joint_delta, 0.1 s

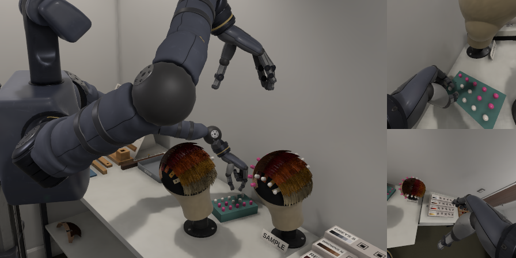R joints 130 40 -84 100 94 -98 60, 487 -148 618, 0 0 -100, 100 0 0, 96, tips 15 -12 123, 21 106 124, 4 106 125, -13 107 122, -28 104 102. L joints 50 39 -53 50 91 -46 -21, 662 318 81, -8 -28 -96, -96 28 0, 6, tips 15 -32 124, 16 -62 125, 6 -44 74, -10 -40 66, -22 -39 60. Torso joints 754. Base. Camera 189 -1001 849, 20 91 -36, 98 -21 3

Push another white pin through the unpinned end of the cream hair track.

L500500500500500500500501t500500500i500500500m500500500r500500500l500500500 B500500500
